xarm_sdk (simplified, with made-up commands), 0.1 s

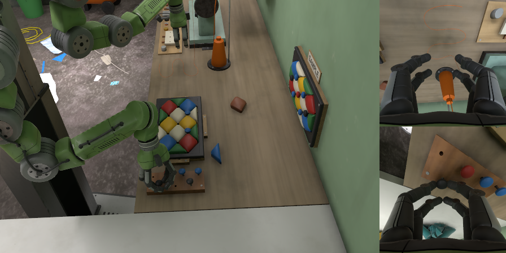R 385 -119 827, 15 -18 -97, 76 64 0, 18, tips 18 -18 146, 18 15 146, -18 8 143, -18 -8 143. L 328 586 929, 6 8 -99, -17 98 7, 46, tips 18 31 146, 18 -31 147, -18 -31 146, -18 31 146. Base. Camera 643 -774 1704, -17 72 -68, 98 17 -6
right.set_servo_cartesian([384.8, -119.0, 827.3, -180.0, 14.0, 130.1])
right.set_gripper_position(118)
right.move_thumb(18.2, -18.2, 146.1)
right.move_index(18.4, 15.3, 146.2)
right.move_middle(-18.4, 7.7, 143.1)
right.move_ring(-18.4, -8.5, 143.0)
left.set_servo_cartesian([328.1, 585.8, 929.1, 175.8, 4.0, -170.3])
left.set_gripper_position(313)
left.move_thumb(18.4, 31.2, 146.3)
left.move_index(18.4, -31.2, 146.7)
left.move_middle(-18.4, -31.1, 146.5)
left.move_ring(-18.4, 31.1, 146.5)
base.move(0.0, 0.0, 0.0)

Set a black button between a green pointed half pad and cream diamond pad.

right.set_servo_cartesian([384.6, -118.4, 835.4, -180.0, 13.9, 130.1])
right.set_gripper_position(17)
right.move_thumb(18.2, -8.2, 143.3)
right.move_index(18.4, 2.1, 141.0)
right.move_middle(-18.4, 3.2, 141.8)
right.move_ring(-18.4, -5.0, 141.4)
left.set_servo_cartesian([327.8, 585.7, 929.4, 175.8, 4.0, -170.3])
left.set_gripper_position(312)
left.move_thumb(18.4, 30.8, 146.3)
left.move_index(18.4, -31.0, 146.7)
left.move_middle(-18.4, -30.4, 146.1)
left.move_ring(-18.4, 30.6, 146.2)
base.move(-0.1, 0.0, 0.0)
